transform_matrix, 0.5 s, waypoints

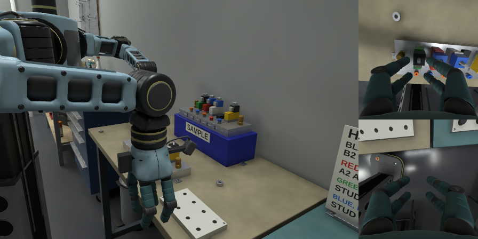R 297 -404 991, 0 0 -100, 27 -96 0, 32, tips 19 -24 131, 19 24 131, -19 24 131, -19 -24 131. L 338 173 962, 0 -2 -100, 42 -91 2, 31, tips 19 23 131, 19 -24 131, -19 -20 130, -19 20 130. Base. Camera 264 -788 1288, 20 93 -30, 98 -21 2
right matrix: 0.961 0.275 0.002 0.297 0.275 -0.961 0.001 -0.404 0.002 -0.001 -1.000 0.991; gripper: 0.032; thumb: 0.019 -0.024 0.131; index: 0.019 0.024 0.131; middle: -0.019 0.024 0.131; ring: -0.019 -0.024 0.131
left matrix: 0.908 0.418 -0.002 0.338 0.418 -0.908 -0.022 0.173 -0.011 0.019 -1.000 0.962; gripper: 0.031; thumb: 0.019 0.023 0.131; index: 0.019 -0.024 0.131; middle: -0.019 -0.020 0.130; ring: -0.019 0.020 0.130
base: 0.000 0.000 0.000

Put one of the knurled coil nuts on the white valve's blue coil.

right matrix: 0.961 0.275 0.002 0.297 0.275 -0.961 0.001 -0.404 0.002 0.000 -1.000 0.991; gripper: 0.031; middle: -0.019 0.023 0.131
left matrix: 0.512 0.858 -0.039 0.379 0.830 -0.506 -0.236 0.220 -0.222 0.088 -0.971 0.963; gripper: 0.030; middle: -0.019 -0.022 0.131; ring: -0.019 0.022 0.130
